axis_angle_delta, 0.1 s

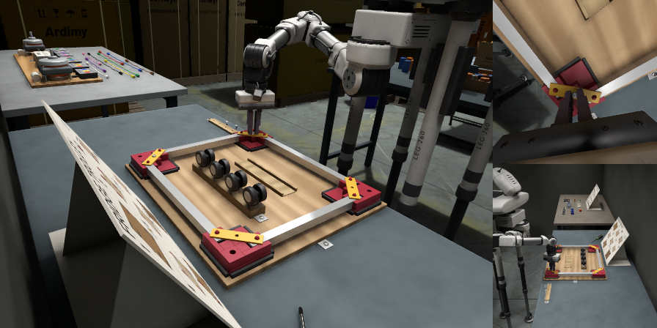R 528 -126 48, 0 0 -100, 100 -9 0, 10. Base. Camera 917 778 420, -34 -83 -45, -93 36 5

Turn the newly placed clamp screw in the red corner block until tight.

position: -0.1 -0.1 0.0; rotation: 0.00 0.00 -1.00 12.5; gripper: 2.5
base: 0.0 0.0 0.0
